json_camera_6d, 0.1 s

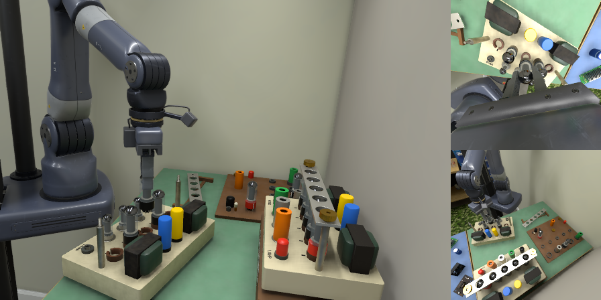R -165 64 703, -7 96 28, 31 29 -90, 27. Base. Camera 1255, 7 -96 -29
{"arm": {"position": [-0.165, 0.064, 0.703], "rotation": [0.946, -0.023, 0.322, 0.315, 0.292, -0.903], "gripper": 0.027}, "base": [0.000, 0.000, 0.000]}

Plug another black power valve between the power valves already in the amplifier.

{"arm": {"position": [-0.169, 0.094, 0.711], "rotation": [0.949, -0.020, 0.316, 0.307, 0.292, -0.906], "gripper": 0.001}, "base": [0.000, 0.000, 0.000]}
